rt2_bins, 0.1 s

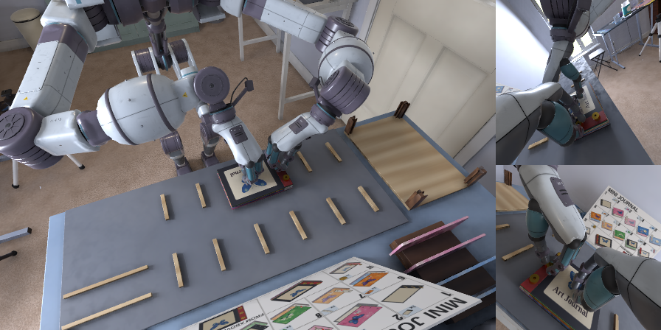R 729 60 848, 0 0 -100, 100 10 0, 0, tips 21 48 152, 33 69 154, 8 68 153. L 741 159 850, 1 -11 -99, -5 99 -11, 0, tips 20 -49 152, 35 -74 155, 8 -59 150. Base. Camera 1129 -100 1449, -56 23 -80, 41 91 -3

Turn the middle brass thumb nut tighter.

0 128 128 128 128 128 128 255 128 128 128 128 128 128 128 128 128 128 128 128 127 129 114 255 129 127 128 127 129 128 128 127 129 128 128 128
